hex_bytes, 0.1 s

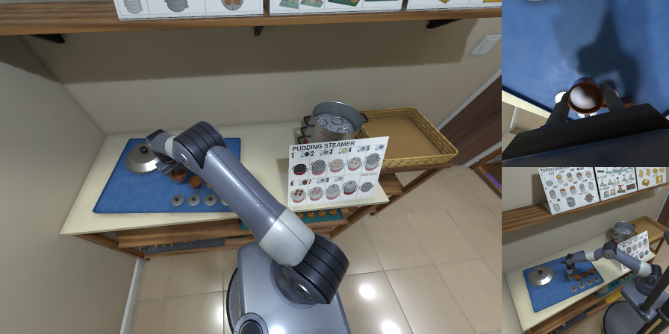R -332 718 470, 0 100 0, 63 0 78, 58. Base. Head -6 54. Camera 1592, 0 81 58, 100 0 0

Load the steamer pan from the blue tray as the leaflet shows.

76C8D779D8008008008FA800800800800800
